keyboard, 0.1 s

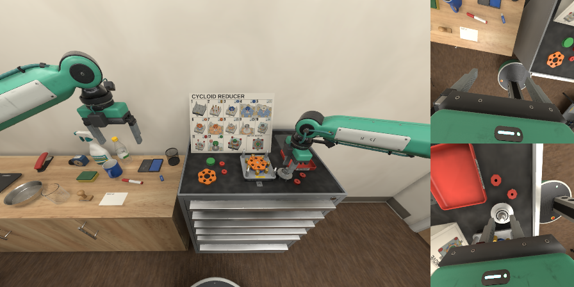R 305 461 397, -1 100 0, 0 0 -100, 34. L -310 293 366, 0 100 0, 100 0 1, 110. Base. Camera 530, 0 65 76, 100 0 0

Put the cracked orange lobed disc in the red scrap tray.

R> a1 r15
